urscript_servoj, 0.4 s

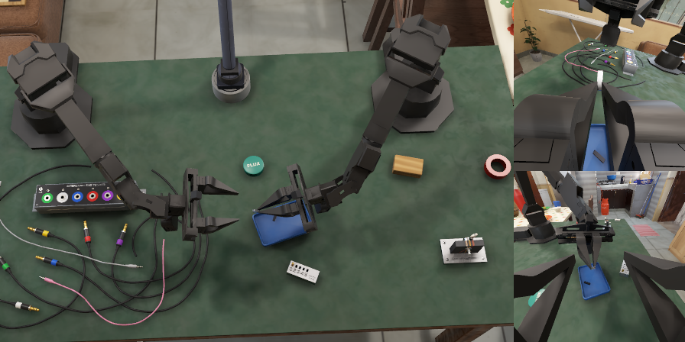R joints 38 25 89 88 49 71, 423 4 195, 1 96 -28, 100 0 2, 58. L joints 34 20 114 110 48 52, 404 69 126, 16 -95 -28, -97 -20 13, 5. Camera 932 60 1441, -43 0 -90, 4 100 -2
servoj([0.6566, 0.4415, 1.5452, 1.5419, 0.8582, 1.2477]) # right
rq_move(31) # right
servoj([0.5891, 0.3473, 1.9887, 1.9283, 0.8402, 0.9133]) # left
rq_move(237) # left

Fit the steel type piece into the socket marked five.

servoj([0.6975, 0.4986, 1.4716, 1.5433, 0.8221, 1.2731]) # right
servoj([0.4991, 0.4310, 1.9018, 1.7996, 1.1376, 0.8127]) # left
rq_move(255) # left
